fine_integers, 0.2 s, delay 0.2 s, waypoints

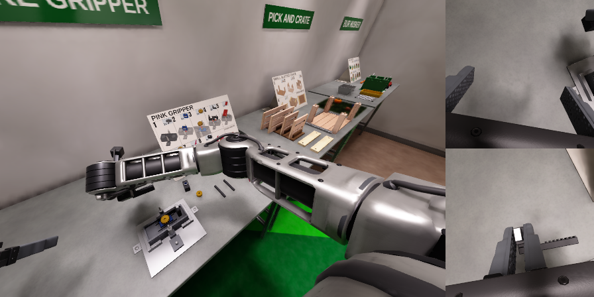R 537 108 115, 59 5 -81, 9 -100 0, 11. L 410 296 175, 55 -20 -81, -34 -94 0, 110. Base. Camera 118 -37 525, 71 -34 -61, -43 -90 0
53694,10843,11455,-29570,-1264,-9636,1113,40958,29643,17533,28462,-5040,9242,11000,0,0,0

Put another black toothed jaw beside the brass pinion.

44680,9139,13207,-29201,-2834,-9444,13,40952,29590,17607,28425,-5057,9274,11000,0,-1,1
